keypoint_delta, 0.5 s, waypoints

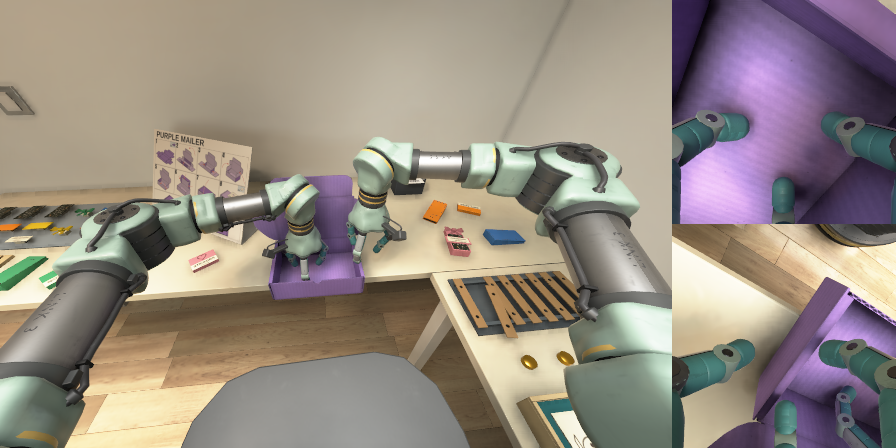R 73 425 401, -3 100 0, -99 -3 -10, 55, tips 0 -32 146, 29 21 148, -32 20 148. L -82 499 400, 0 100 1, -91 -1 42, 58, tips 0 38 146, 31 -18 145, -32 -19 145. Base. Head -7 40. Camera 515, 0 65 76, 100 0 0

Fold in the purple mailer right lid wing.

R572481499406505508431460486t500500500i499496498m504496498 L500510499494500501505500496t500502501i503499502m497499501 B500500500
